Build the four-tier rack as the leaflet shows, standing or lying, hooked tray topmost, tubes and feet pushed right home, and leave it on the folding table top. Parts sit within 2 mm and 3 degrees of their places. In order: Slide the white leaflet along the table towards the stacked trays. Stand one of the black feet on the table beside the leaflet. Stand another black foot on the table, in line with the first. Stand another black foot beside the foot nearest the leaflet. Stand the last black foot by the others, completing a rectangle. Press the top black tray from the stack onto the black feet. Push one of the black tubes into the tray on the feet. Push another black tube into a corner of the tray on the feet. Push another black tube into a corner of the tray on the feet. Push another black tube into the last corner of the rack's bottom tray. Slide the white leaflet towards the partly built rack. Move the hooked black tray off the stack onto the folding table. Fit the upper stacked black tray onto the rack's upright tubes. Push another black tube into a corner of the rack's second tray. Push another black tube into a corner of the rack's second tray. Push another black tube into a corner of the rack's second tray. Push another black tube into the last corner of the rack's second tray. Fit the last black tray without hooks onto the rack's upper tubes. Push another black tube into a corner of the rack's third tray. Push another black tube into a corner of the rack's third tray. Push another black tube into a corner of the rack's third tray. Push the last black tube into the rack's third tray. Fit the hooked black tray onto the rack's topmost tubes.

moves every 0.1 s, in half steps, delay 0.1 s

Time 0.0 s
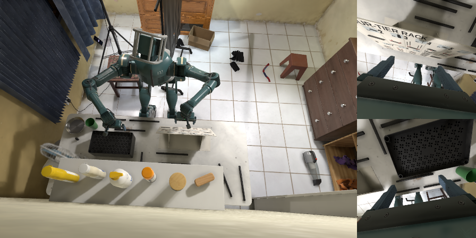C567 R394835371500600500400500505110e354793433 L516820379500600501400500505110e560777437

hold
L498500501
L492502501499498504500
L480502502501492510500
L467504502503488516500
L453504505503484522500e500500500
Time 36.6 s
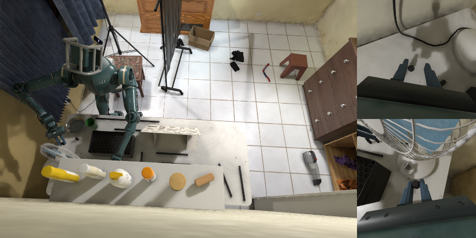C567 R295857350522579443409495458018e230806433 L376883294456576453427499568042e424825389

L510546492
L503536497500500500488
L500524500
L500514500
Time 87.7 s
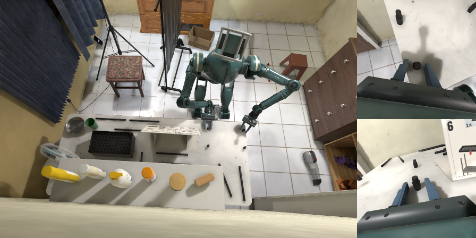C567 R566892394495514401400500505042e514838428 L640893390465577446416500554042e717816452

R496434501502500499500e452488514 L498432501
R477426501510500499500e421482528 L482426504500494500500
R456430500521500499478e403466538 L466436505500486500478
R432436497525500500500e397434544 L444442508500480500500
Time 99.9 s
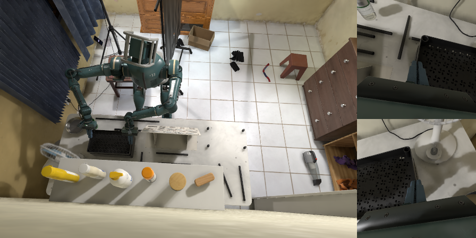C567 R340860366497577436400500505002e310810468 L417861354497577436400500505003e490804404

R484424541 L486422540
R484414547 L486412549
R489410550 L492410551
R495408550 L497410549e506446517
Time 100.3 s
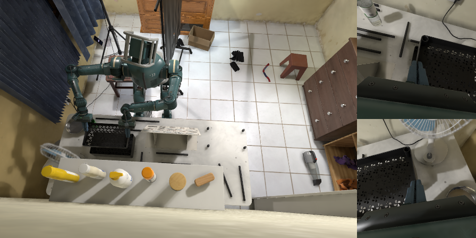C567 R337843374497577436400500505002e308811476 L414844362497577436400500505003e490795406

R505408549 L509408546e513444519
R519408544 L520408542e523450520
R536412532 L540414533e537456517
R555420520 L557422521
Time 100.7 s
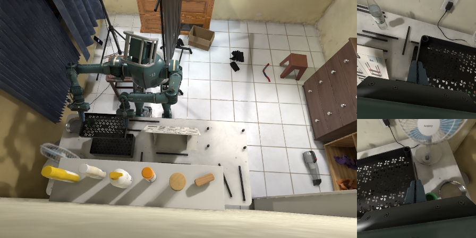C567 R338823384497577436400500505002e308810480 L416824372496577436400500505003e492783410

R574442501e514446458 L578442500
R587464484 L591464483
R595484469 L598484470
R592500459 L595500463499498498500
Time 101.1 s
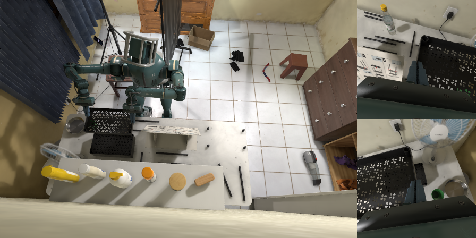C567 R354809385497577436400500505002e311799471 L431810374496577436400499506003e507778413

R582512456 L585510457e575518511
R573518459 L575516459e563518511
R556518467 L557516469
R538514475 L539514477
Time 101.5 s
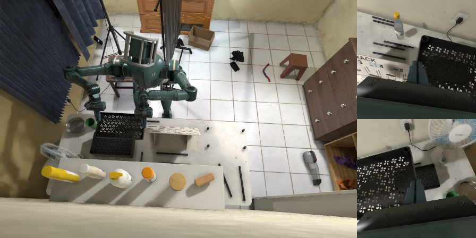C567 R372811377497577436400500505002e318790456 L450812365496577436400500505003e524783415

R517510488 L519508487
R505504496 L507502496
hold
hold
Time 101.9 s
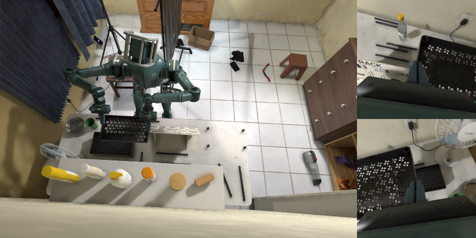C567 R377813373497577436400500505002e321788452 L455814362497577436400500505003e528785415

hold
B500502500
B500505500
B500508500
B499511500
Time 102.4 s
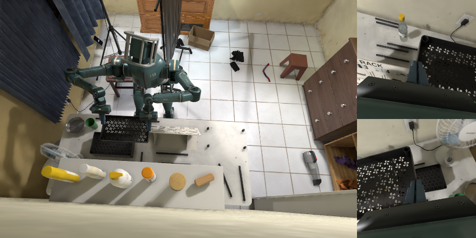C567 R379813373497577436400500505002e322788452 L456814362497577436400500505003e529785415

B499514500
B499517500
B500520500
B499523500
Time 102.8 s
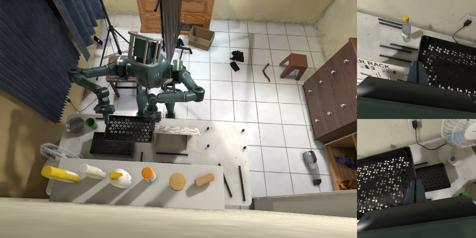C567 R386813373497577436400500505002e328789452 L463814362497576436400500505003e535785415

B499526500
B499528500
B499530500
B499532500
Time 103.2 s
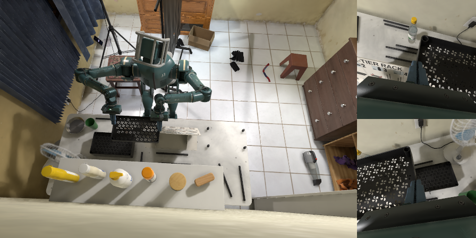C567 R397813373497577436400500505002e339789452 L475814362497576436400500505003e546785415

B499533500
B499535500
B498536500
B498538500
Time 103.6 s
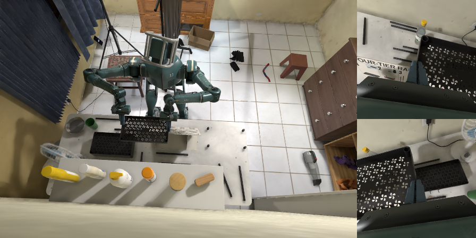C567 R412813373497577436400500505002e354789451 L490814361497577436400500505003e561785415

L502500499500500500500 B498538500
L502500499 B499538500
B499539500
B499539500
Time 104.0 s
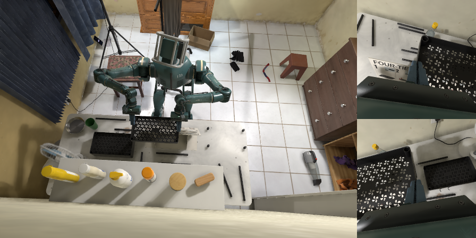C567 R429813372497577436400500505002e371788451 L507814361497577436400500505003e578785414

B498538500
B498537500
B499536500
B499535500
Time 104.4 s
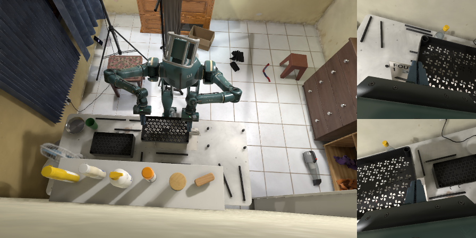C567 R446813372497577436400500505002e388788451 L524814361497577436400500505003e595785414

B499534500
B499532500
B499530500
R497500499 B499528500
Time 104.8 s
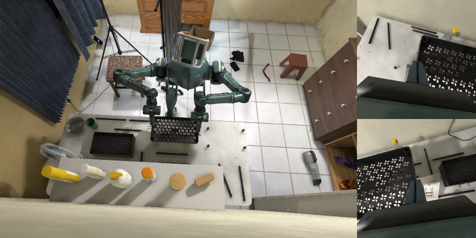C567 R461813372497577436400500505002e403788451 L539814361497577436400500505003e610785414

B499525500
B499523500
R498500501500500500500 B499521500
B499518500
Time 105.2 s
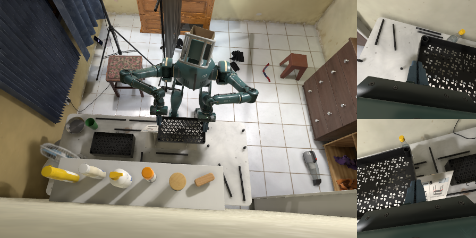C567 R472813372497577436400500505002e415788450 L549814360497577436400500505003e621785414

R498500501 B499514500
B499511500
B500508500
B500505500
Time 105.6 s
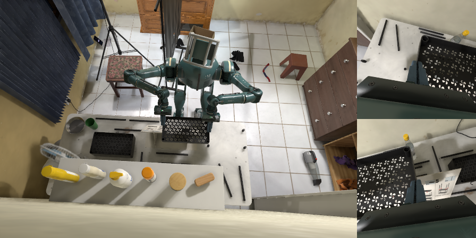C567 R478813372497577436400500505002e421789450 L555814361497577436400500505003e628785414

B500503500
B499504500
B496509500
B493516500
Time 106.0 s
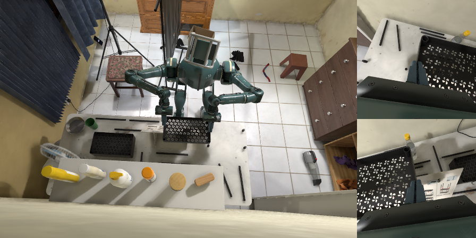C567 R480813372497577436400500505002e423789451 L557814361497577436400500505003e630785414

B490522500
B489527500
B487530500
B486533500
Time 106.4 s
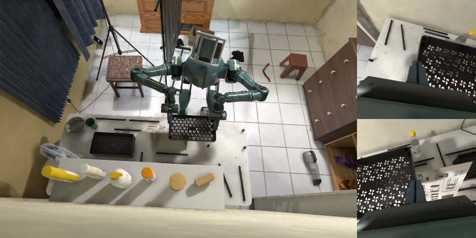C567 R490813376497577436400500505002e432789454 L568814365497577436400500505003e639785417

B485534501
B486534501
B487532500
B488529500
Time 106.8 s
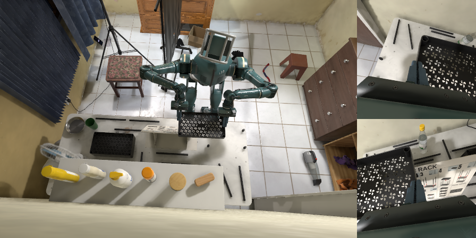C567 R506813381497577436400500504002e447789459 L583814370497577436400500505003e654785423

B489524500
B491519500
B494513500
B497507500
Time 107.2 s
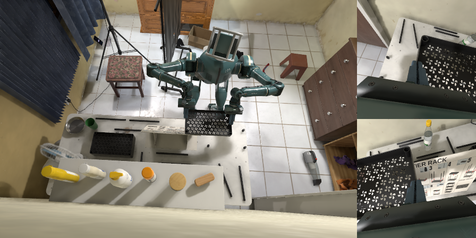C567 R516813385497577436400500505002e459789464 L594814374497577436400500505003e666785427

hold
hold
hold
hold
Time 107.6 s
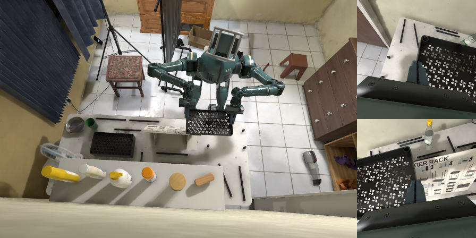C567 R517813386497577436400500505002e461789464 L594814374497577436400500505003e667785428

hold
R514500525 L514500525
R533504548 L533504548
R553520558 L553520558
R564542555 L566542554
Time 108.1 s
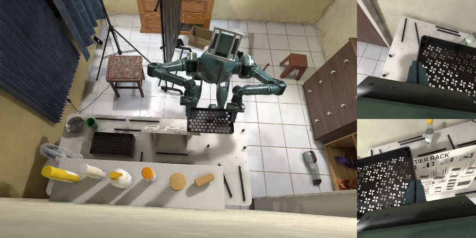C567 R520813391497576436400500505002e461788465 L598814380497576436400500505003e672785430

R568560541 L570560540
R570570528e536488455 L572570527e572540540
R566578516e543492446 L570578513e566544541
R564584509e550500440 L565582506e559550540
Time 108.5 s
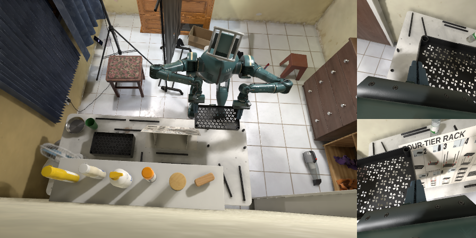C567 R535825400497576436400500505002e466786458 L613826389497576435400500505003e688793437

R561588499 L563586498e550554538
R557588494 L559586493e547552539
R556588490 L557588488e538548538
R553590487 L554588484e533542537
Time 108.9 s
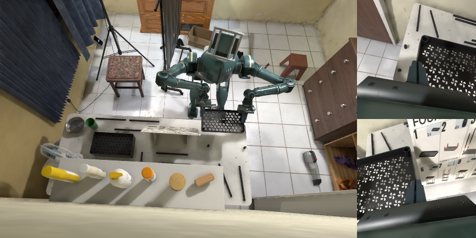C567 R549843400497577436400500505002e478788444 L626845389496577436400500505003e700804446

R550592486 L551590483e523538530
R547590483 L546590481e521534527
R541586483 L541584483
R533578485 L532574483
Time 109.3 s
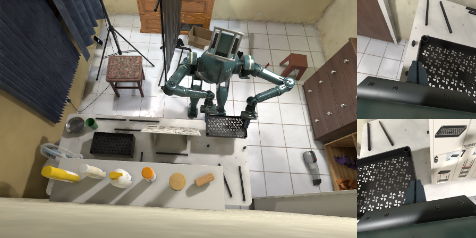C567 R560863396497577436400500505002e491797432 L637864385496577436400500505003e706813453

R522560491 L522558489
R513542496 L513540494
R506524498 L505522496
R502512499 L501510497
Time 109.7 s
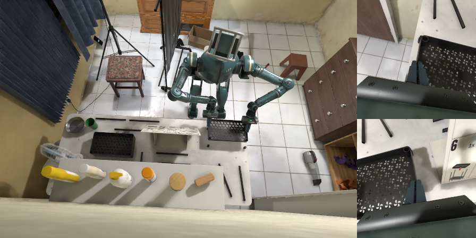C567 R565876394497577436400500505002e498806427 L642878383497577436400500505003e707818455

hold
hold
hold
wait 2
R500494481501498502500 L501500483501498502500
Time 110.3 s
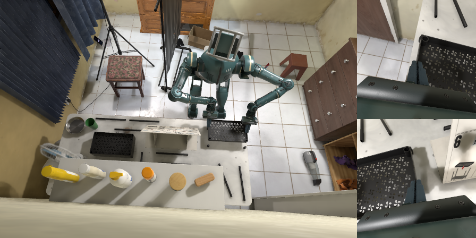C567 R565878394497577436400500505002e498807427 L642879382497577436400500505003e706818455

R502488461502498506500e508484499 L501502464504496505500
R502486455504498505500e515482499 L501504460504496505500
R503488459502498506500 L500504462504498505500e489492480
R501494472501498504500 L500506473503498503500
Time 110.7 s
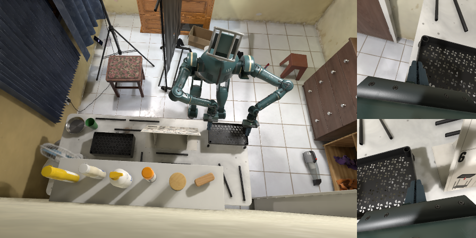C567 R565876386495578438400497504002e499804427 L643880375495578437400496504003e705818452

R501500485 L499508485
R503502495
R502500499
L500500500
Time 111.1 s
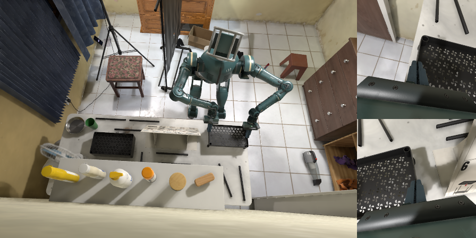C567 R565876382494579438400495504002e500804426 L643881372494578438400495504003e703818450

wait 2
R502504499 L500504500
R502508499 L500508500
R501508502 L500510500
R501506502 L500508500
R503504501500500500500 L499506498
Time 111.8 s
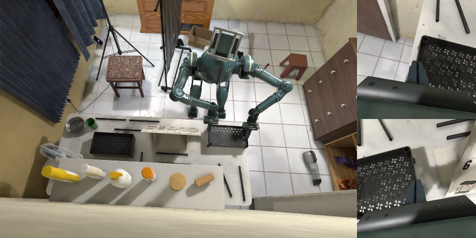C567 R565877382494579438400495504002e500805426 L643882372494578438400495504003e703818450

R503504501500502500500 L498504494500500500500
R501504502 L498502494
R501504502 L499502498
R503506501 L500504500
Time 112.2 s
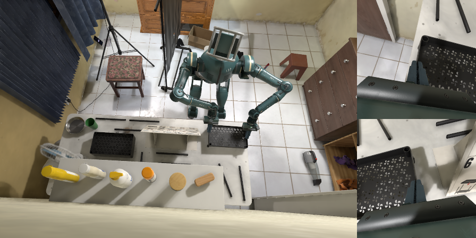C567 R565878382493579439400495505002e501806426 L643883371493578438400495505003e703819449

R501508502 L499508498
R496506501 L494506500
R492504502 L490502503499498498500
R494504502499498498500
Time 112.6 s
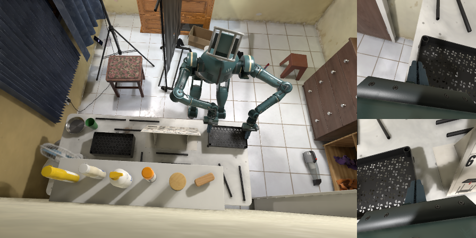C567 R565879382493579439400495505002e501807426 L642884371493578438400495505003e703819449

R498504501
R500504500499500498500 L497500499501498497500
R500506500499500496500 L497498499501498496500
R499504498499498498500 L498498501
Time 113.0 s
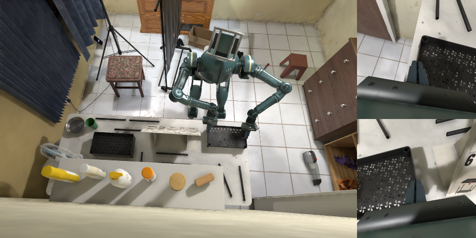C567 R564881383494579438400497505002e499807426 L641884372494578438400496505003e702819448

R501502497 L499500503
R501502497499498498500
R502504499 L499502503499498498500
R501506502497498499500
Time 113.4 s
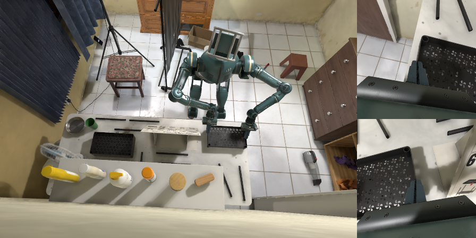C567 R564881382496579438400498504002e499808426 L641884372496578438400498504003e702819447

R501508502496498499500 L498504501497498499500
R503510501496498499500 L498504501497498499500
R503510501495500497500 L500506500497498499500
R503510501 L498508501496498499500
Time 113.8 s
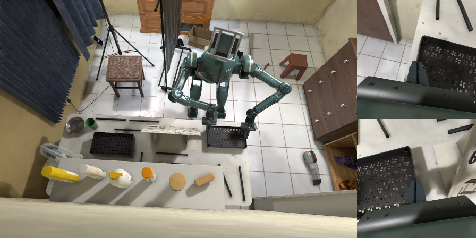C567 R564883382497578437400499504002e498810426 L641885372497577436400499504003e701820447

R503508501496498499500 L498506501
R503504501497498499500
hold
hold
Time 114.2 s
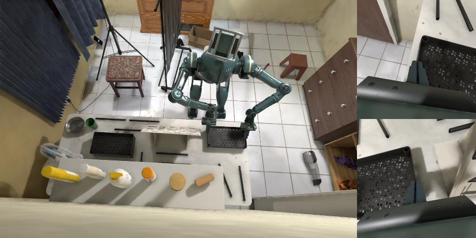C567 R564885382497576435400500504002e498811426 L641886372497576435400500504003e701821447

R502500499500498500520 L498500501500500500519
hold
R500500500
L502502499
